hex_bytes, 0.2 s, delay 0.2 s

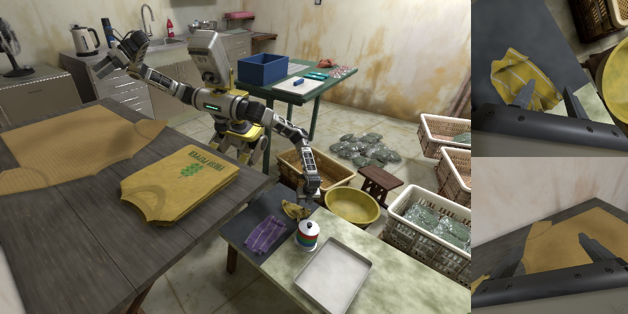R -544 253 978, -75 46 -48, -54 -1 84, 110. L 352 947 945, 1 95 30, 100 0 -2, 55. Base. Camera 1003, -1 56 83, 100 2 0

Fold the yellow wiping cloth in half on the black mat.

80080080080080080000072089D828800800800A1C800800800
